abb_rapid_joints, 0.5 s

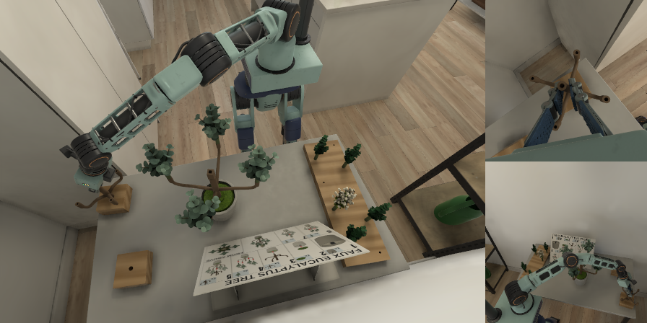R joints 43 75 -40 50 19 43 50, 332 -702 153, -17 -47 -87, -93 36 -1, 15. Torso joints 410. Base. Camera 756 -263 843, -51 8 -86, 21 98 -3
MoveAbsJ [42.7,75.0,-40.3,50.4,18.5,43.5,50.0], vmax, fine, tool0;
g_MoveTo 14.8;
Set_torso [410.1];
Set_base [0.0,0.0,0.0];

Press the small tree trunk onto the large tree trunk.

MoveAbsJ [41.3,69.2,-41.2,53.5,17.6,46.4,49.1], vmax, fine, tool0;
g_MoveTo 1.2;
Set_base [-0.2,0.1,0.0];
